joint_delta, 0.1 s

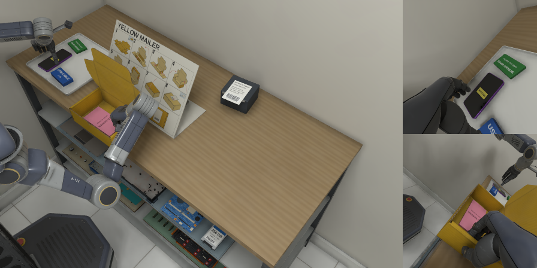R joints 24 43 -39 80 70 -105 -72, 460 -88 921, -1 5 -100, -25 97 5, 4, tips 15 33 124, 20 53 125, 4 52 125, -13 52 121, -28 88 110. L joints 68 79 -92 98 45 -105 111, 449 437 955, -1 1 -100, -8 -100 -1, 89, tips 15 5 125, 21 -98 125, 4 -99 125, -13 -99 122, -28 -99 105. Torso joints 596. Base. Camera 95 -957 2011, 41 48 -78, 76 -65 0

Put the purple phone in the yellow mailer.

R500501500501501499501496t500521492i500487494m500496498r501498499l501501500 L475501510398505498521501t500500500m500500500r500500500l500500500 T499 B500500500
